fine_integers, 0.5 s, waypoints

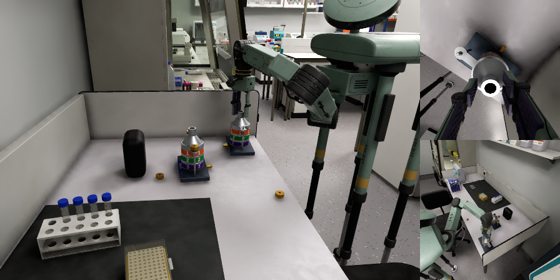R 523 -132 963, 0 0 -100, 45 -89 0, 41. Base. Camera 957 966 1312, -25 -89 -38, -97 26 1
52252,-13185,96263,-30532,-7332,-5,4106,0,0,0

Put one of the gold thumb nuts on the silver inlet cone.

53506,-12491,105283,-29392,-11231,232,4403,-9,-10,0
